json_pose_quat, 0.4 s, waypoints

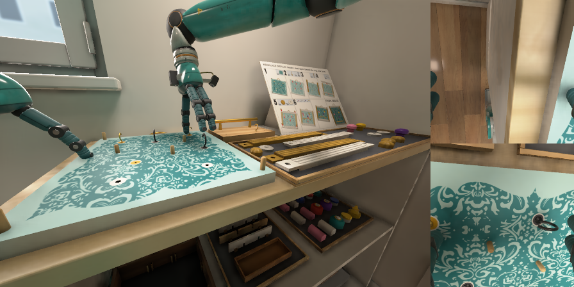R 533 -129 857, -22 -3 -97, -97 -13 23, 126, tips 0 -71 147, 12 74 146, -12 74 147. L 504 167 817, 2 -16 -99, 2 -99 16, 126, tips 0 76 145, 12 -74 147, -12 -74 147. Base. Head -23 17. Camera 176 -36 924, 88 -37 -29, -39 -92 0
{"right": {"position": [0.533, -0.129, 0.857], "rotation": [0.085, 0.747, -0.655, -0.075], "gripper": 0.126, "thumb": [0.000, -0.071, 0.147], "index": [0.012, 0.074, 0.146], "middle": [-0.012, 0.074, 0.147]}, "left": {"position": [0.504, 0.167, 0.817], "rotation": [0.082, 0.997, 0.010, 0.010], "gripper": 0.126, "thumb": [0.000, 0.076, 0.145], "index": [0.012, -0.074, 0.147], "middle": [-0.012, -0.074, 0.147]}, "base": [0.000, 0.000, 0.000], "head": [-0.399, 0.299]}

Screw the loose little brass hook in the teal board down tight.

{"right": {"position": [0.548, -0.142, 0.855], "thumb": [0.000, -0.076, 0.145], "index": [0.012, 0.074, 0.147]}, "left": {"position": [0.502, 0.170, 0.803], "rotation": [0.049, 0.999, 0.011, 0.002], "gripper": 0.118, "thumb": [0.000, 0.060, 0.151]}, "head": [-0.396, 0.300]}
